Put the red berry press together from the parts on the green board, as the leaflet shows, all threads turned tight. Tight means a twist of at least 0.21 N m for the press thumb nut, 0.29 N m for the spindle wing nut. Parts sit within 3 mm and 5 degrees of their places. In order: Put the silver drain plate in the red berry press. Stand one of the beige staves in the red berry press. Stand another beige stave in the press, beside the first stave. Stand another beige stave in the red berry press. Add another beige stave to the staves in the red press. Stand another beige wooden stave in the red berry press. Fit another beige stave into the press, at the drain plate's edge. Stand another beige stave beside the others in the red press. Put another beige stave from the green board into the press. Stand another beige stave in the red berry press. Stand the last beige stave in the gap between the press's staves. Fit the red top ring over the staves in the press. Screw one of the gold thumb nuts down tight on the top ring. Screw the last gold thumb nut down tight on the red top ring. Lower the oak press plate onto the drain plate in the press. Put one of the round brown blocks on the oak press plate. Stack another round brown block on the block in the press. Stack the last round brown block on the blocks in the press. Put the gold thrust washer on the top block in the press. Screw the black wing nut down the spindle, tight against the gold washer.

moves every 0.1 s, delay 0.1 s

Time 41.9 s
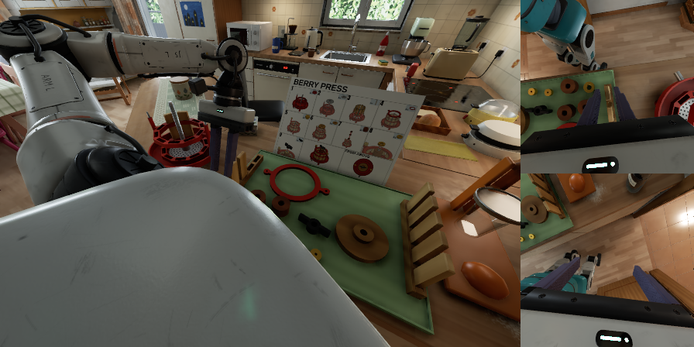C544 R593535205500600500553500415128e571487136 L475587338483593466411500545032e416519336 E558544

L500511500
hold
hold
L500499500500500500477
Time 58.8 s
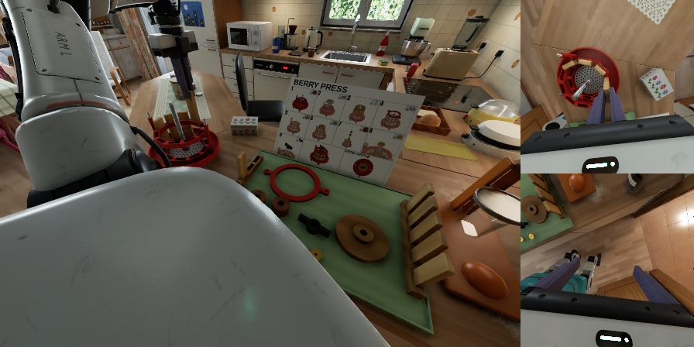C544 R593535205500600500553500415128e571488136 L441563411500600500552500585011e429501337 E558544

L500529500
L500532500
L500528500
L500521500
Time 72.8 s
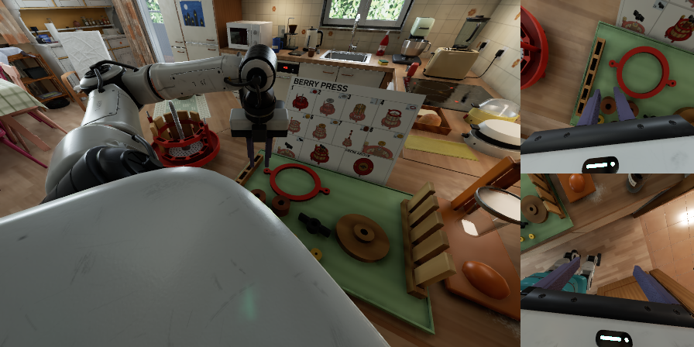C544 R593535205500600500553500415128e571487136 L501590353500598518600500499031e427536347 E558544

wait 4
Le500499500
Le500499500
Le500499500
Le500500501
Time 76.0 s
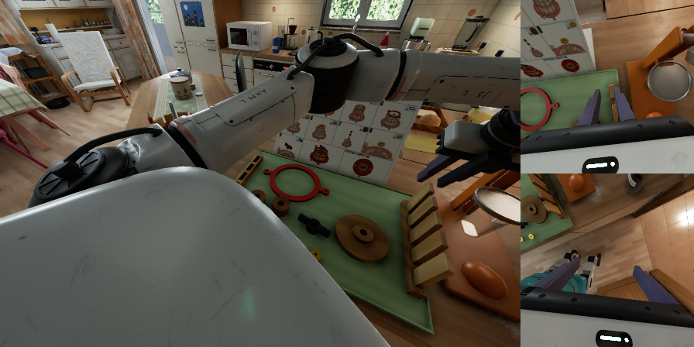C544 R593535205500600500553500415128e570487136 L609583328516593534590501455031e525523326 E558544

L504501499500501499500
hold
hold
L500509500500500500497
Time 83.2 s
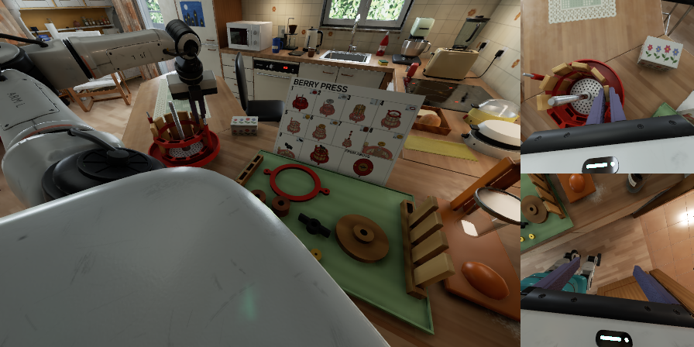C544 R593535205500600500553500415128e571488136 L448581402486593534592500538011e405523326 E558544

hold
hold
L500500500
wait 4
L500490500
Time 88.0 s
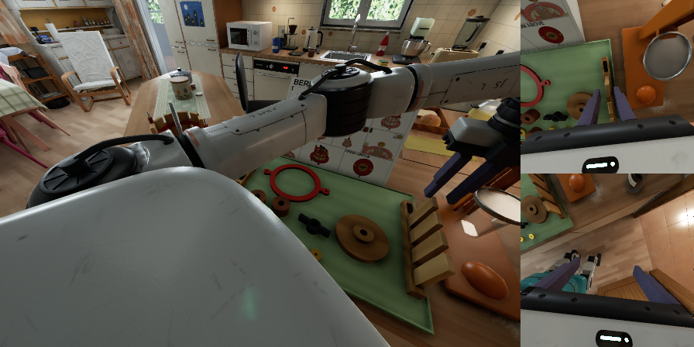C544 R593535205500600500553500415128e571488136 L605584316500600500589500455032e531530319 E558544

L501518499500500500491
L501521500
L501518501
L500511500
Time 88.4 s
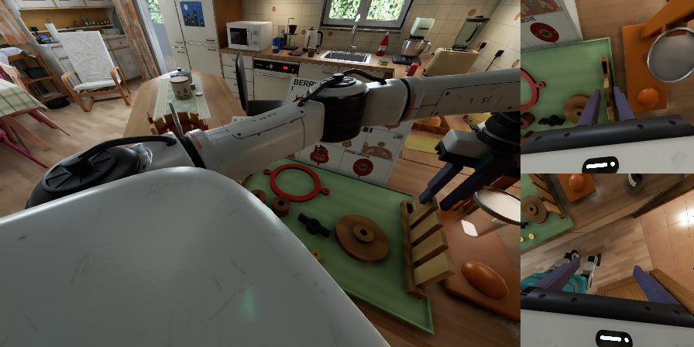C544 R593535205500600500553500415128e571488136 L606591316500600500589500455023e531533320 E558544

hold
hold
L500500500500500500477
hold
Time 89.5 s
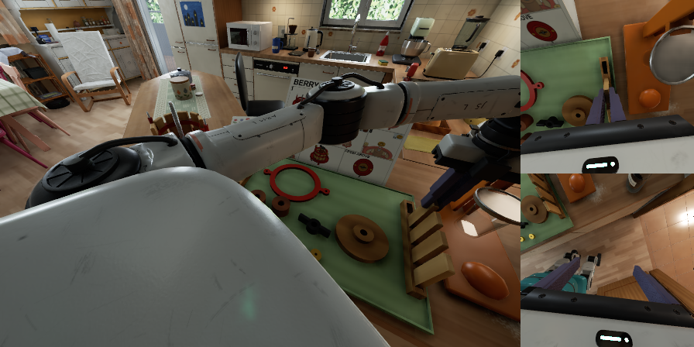C544 R593535205500600500553500415128e571488136 L605591316500600500589500455011e531534320 E558544

L488480504500498500500
L474487509500494500500
L460494513500491500500
L451498516499489500500
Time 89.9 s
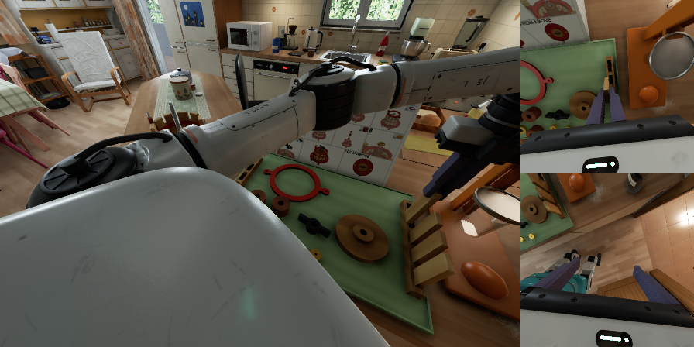C544 R593535205500600500553500415128e571488136 L600583318501600501591500459011e526531327 E558544

L447498518499488501500e454501540
L445499518499487502500e453495534
L445499517499487502500
L446499517499488501500
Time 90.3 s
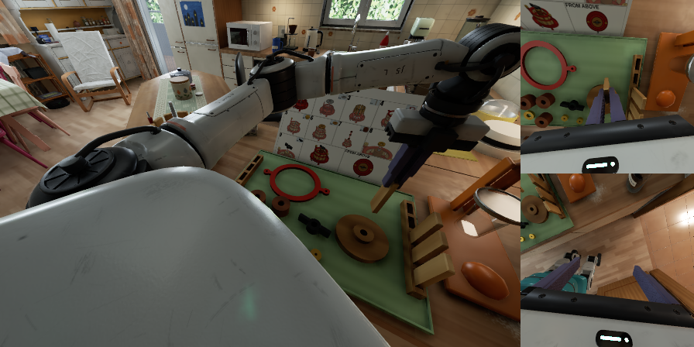C544 R593535205500600500553500415128e571488136 L578582325501600501597499476011e506531345 E558544

L446500518499488501500
L446500518499488502500
L446499517499487502500
L446499517499487501500
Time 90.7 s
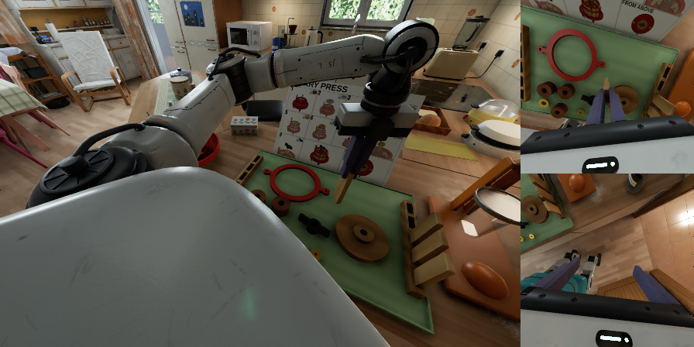C544 R593535205500600500553500415128e571488136 L554582333501600500600499494011e484533354 E558544

L446499518500488501500
L445499518500488501500
L446499517500487501500
L446499517499487501500
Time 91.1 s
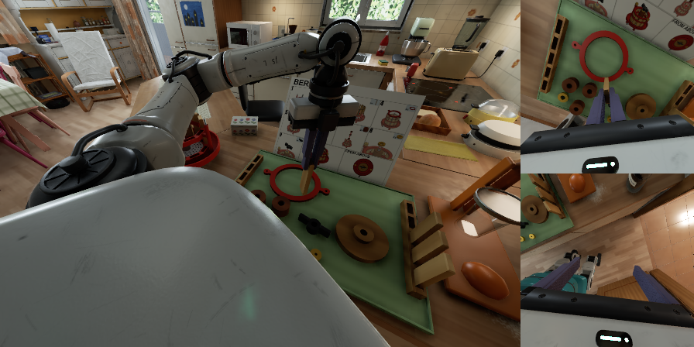C544 R593535205500600500553500415128e571488136 L531581341501600500599499512011e460534357 E558544

L446498518499488501500
L446497518500488501500
L447495517500488501500
L448491517500488501500
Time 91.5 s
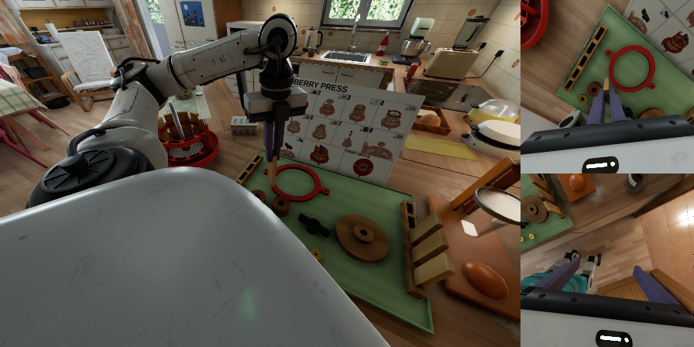C544 R593535205500600500553500415128e571488136 L507581349501600500595499531011e435536351 E558544

L448487517500488501500
L449483517500488500500
L451481517500489500500
Re500500499 L451479516500489501500e473490475
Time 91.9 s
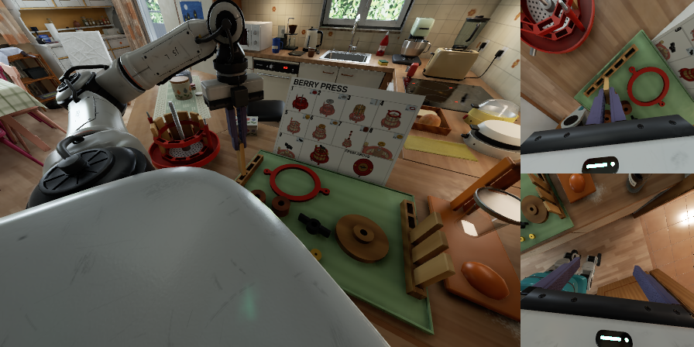C544 R593535205500600500553500415128e571488136 L485575356501600500588499548011e417538340 E558544

L452477516500489501500e474477472
L452475516500489501500e477475472
L452476516500489501500e481477473
L451478516500489501500e484475472
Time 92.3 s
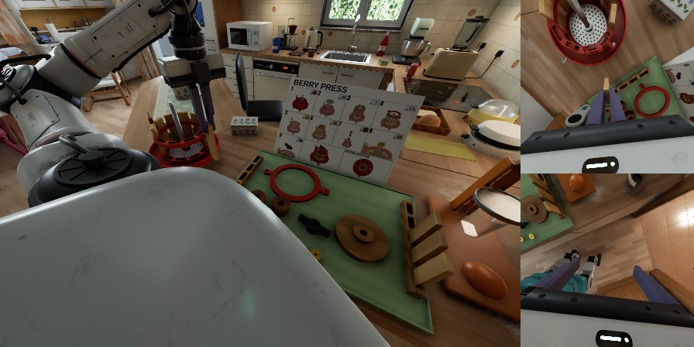C544 R593536205500600500553500415128e571488136 L463565363501600500579500562011e405531328 E558544

L451480516500488500500e487470470
L450482516501488500500e491466470
L450484517501489501500e496464472
L452486516501489501500e502464477
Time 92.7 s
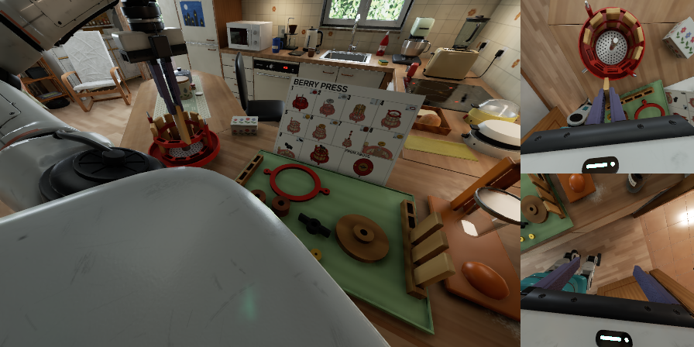C544 R593535205500600500553500415128e571488136 L442556370501600499566500575011e400518316 E558544

L456488515501489501500e506467482
L466491512501492500500e505480491
L477494508501495500500
L488498504
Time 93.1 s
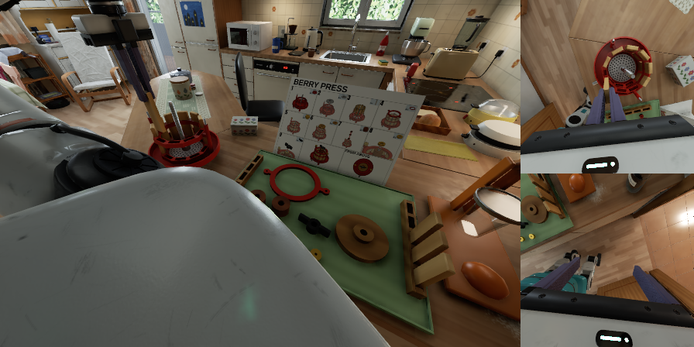C544 R593535205500600500553500415128e571488136 L423551377501600500555500584011e401506309 E558544

L496500501500499501500
hold
hold
L500508500
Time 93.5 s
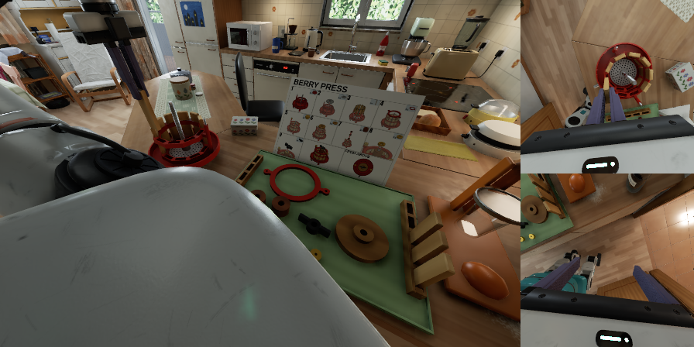C544 R593535205500600500553500415128e571488136 L420550378500600500553500585011e401505309 E558544

L500517500
L500522500
L500522500
L500518500
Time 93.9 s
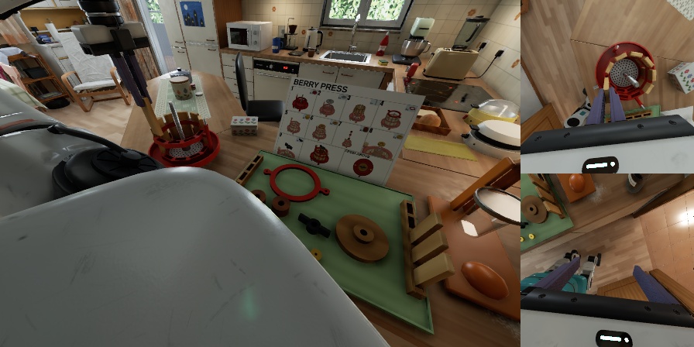C544 R593535205500600500553500415128e571488136 L420556378500600500553500585011e400507308 E558544

L500515500
L500517500
L500523500500500500500
L500529500
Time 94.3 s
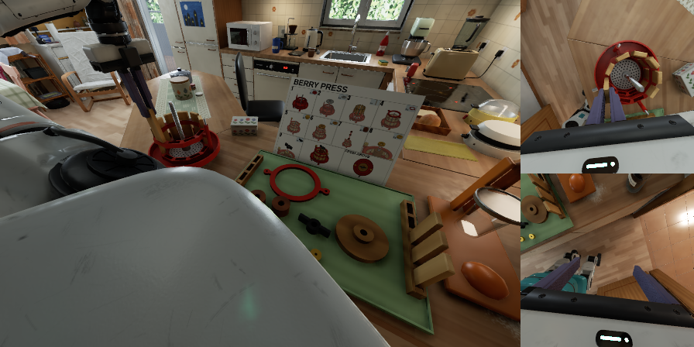C544 R593535205500600500553500415128e571488136 L420564378500600500553500585011e399510307 E558544

L500532500
L500527500
L500520500e497508500
L500516500e497508500
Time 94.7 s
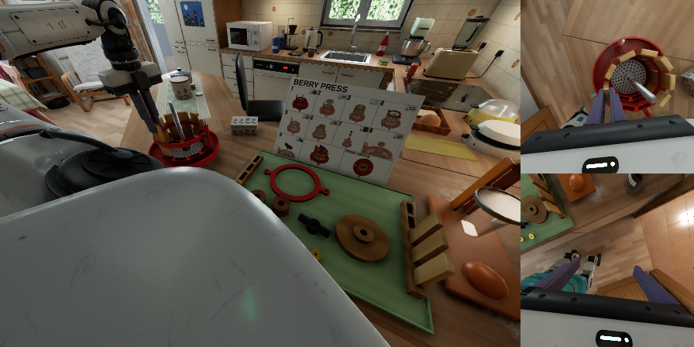C544 R593535205500600500553500415128e571488136 L420577378500600500553500585011e397513306 E558544

L500513500500500500510
L500507500500500500508
hold
hold
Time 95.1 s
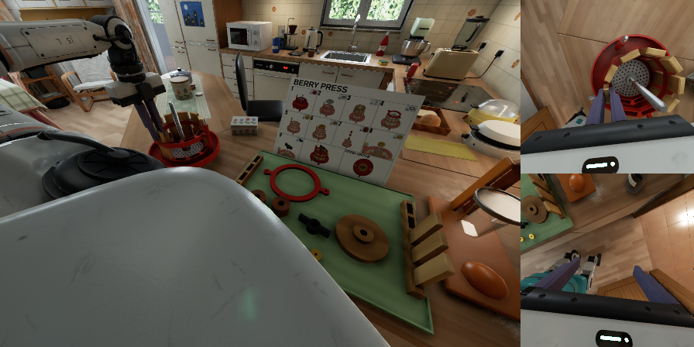C544 R593535205500600500553500415128e571488136 L420583378500600500553500585021e396515306 E558544

hold
hold
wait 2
L500490500
L501481500
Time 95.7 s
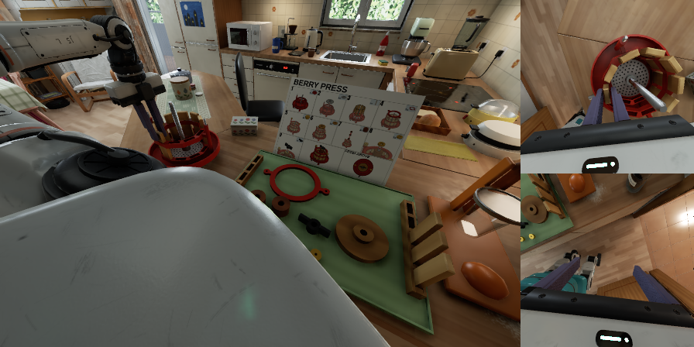C544 R593535205500600500553500415128e571488136 L420583378500600500553500585019e396515306 E558544

L506479498500501501500
L513483497500503501500
L526494493501506501500
L539505490501509502500
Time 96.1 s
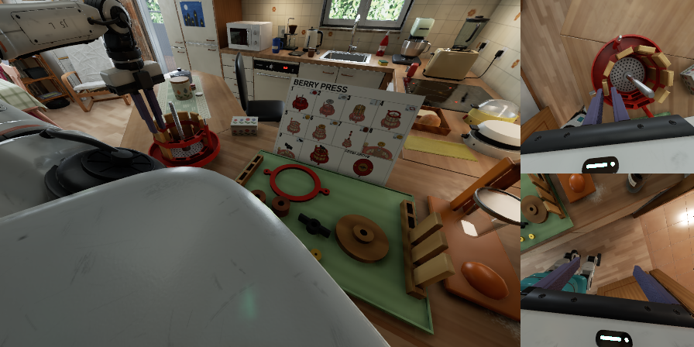C544 R593535205500600500553500415128e571488136 L423575377499600500554500584019e397513307 E558544

L545514488502510502500e503503509
L548519488502511502503e503507513
L549520487502511501500
L549520486501511501505
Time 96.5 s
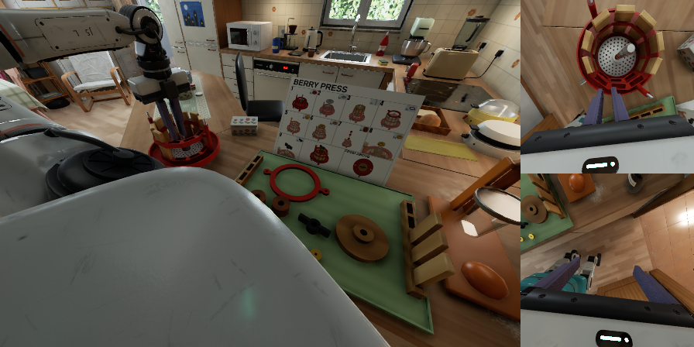C544 R593535205500600500553500415128e571488136 L441579372496600504566500575019e399513310 E558544

L550519486501512502500
L550518485502512502500
L550517485502511501500
L550516484502512501503
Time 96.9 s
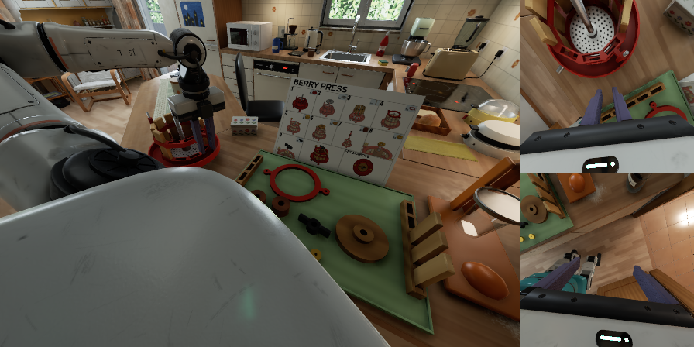C544 R593535205500600500553500415128e571488136 L463588366493600507578501562024e404515321 E558544

L550514483502512501500
L550511483503512501500
L551508483503512500500
L552504482503512500505
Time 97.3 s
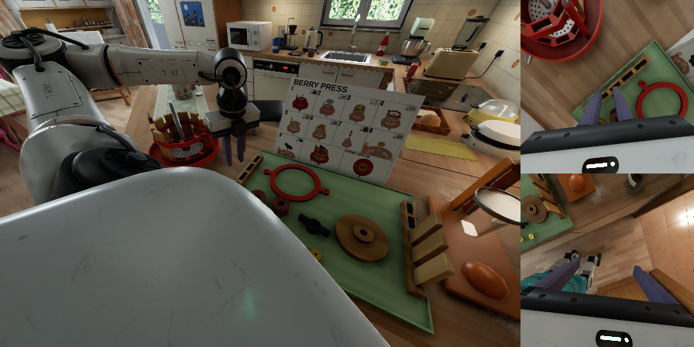C544 R593535205500600500553500415128e571488136 L485594358493599512588501547027e416524338 E558544

L552501481503512501500
L552498481502512501500e564552528
L552497480502512501500e568534519
L552495479503513501500e566516513
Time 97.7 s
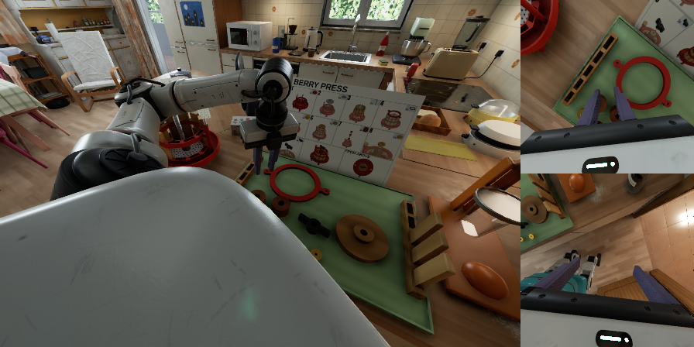C544 R593535205500600500553500415128e571488136 L508594350494598517595500530032e440547352 E558544

L552495478504512500500e562501508
L551495479504512500500e558492504
L551494478503513500500e553484501
L551494477502513499500e549479497
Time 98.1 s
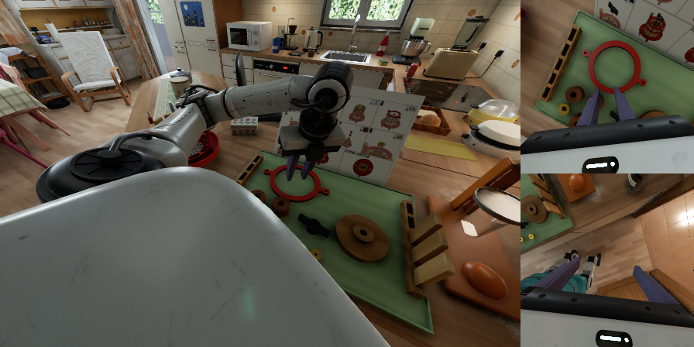C544 R593536205500600500553500415128e571488136 L530592341496597523599501512032e468550356 E558544

L550494477502512499500e547474493
Re501500500 L550494476503512499500e546470489
L550494475503512499500e544469485
L550493475502512499500e541467481
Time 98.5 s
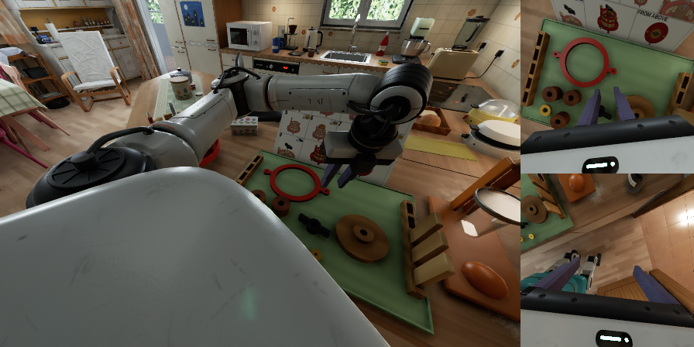C544 R593535205500600500553500415128e571488136 L552589331501596528600501494032e490538353 E558544

L550493475502513499500e540467476
L550493474502513498500e538477474
L550493473502512498500
L549493473502512498500
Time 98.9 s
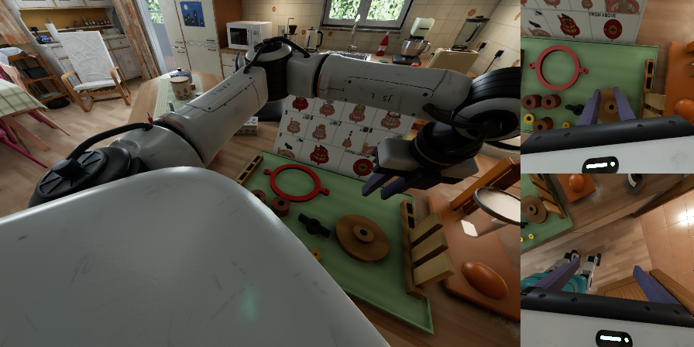C544 R593536205500600500553500415128e571488136 L574586320507595532597501476032e508525342 E558544

L547495473502512498500
L543496475502511498500
L533498481501509498500
L522500487500506498500
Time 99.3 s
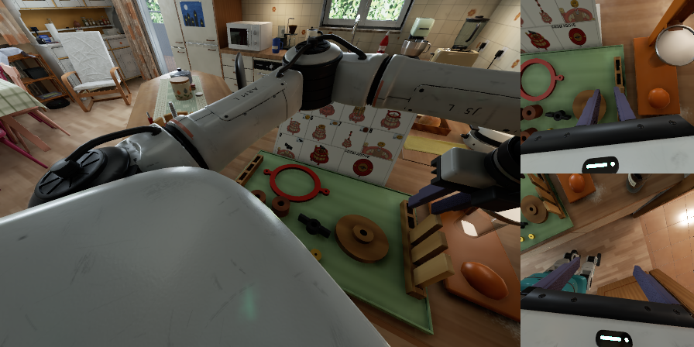C544 R593536205500600500553500415128e571488136 L594584308513593534592502460032e523524328 E558544

L511501494
hold
L500501499500501499500
hold
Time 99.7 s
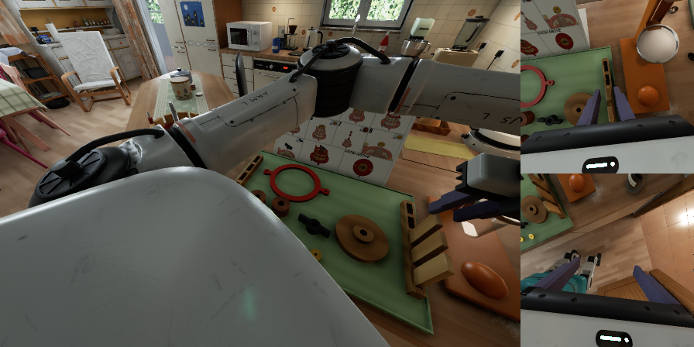C544 R593536205500600500553500415128e571488136 L600583305516593534589500455032e527524324 E558544

L500500500
L500501501499500500497
L500509500
L500517499
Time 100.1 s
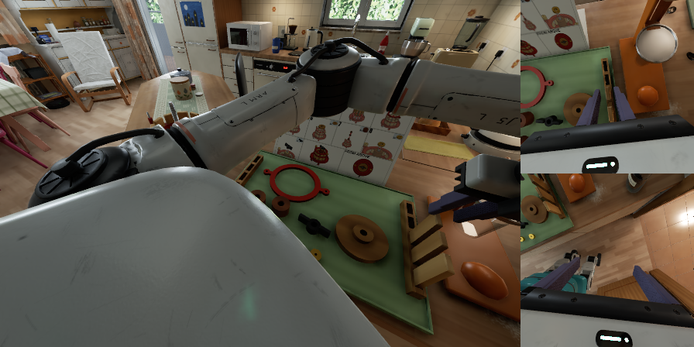C544 R593536205500600500553500415128e571488136 L600584305517593533589500454032e526524325 E558544

L500520499500500500492
L501518500
L500511500
hold
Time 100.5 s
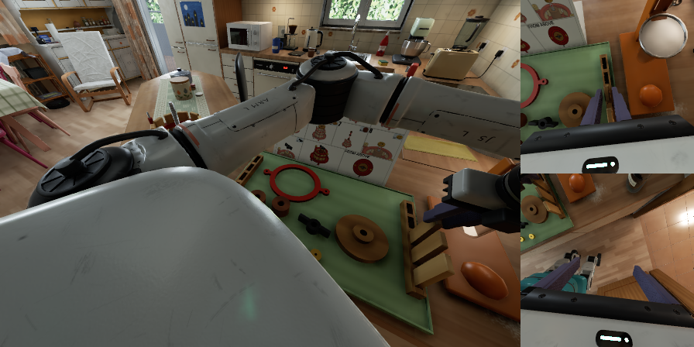C544 R593536205500600500553500415128e571488136 L600591305517593533589500454023e527528325 E558544

hold
L500500500500500500477
hold
hold
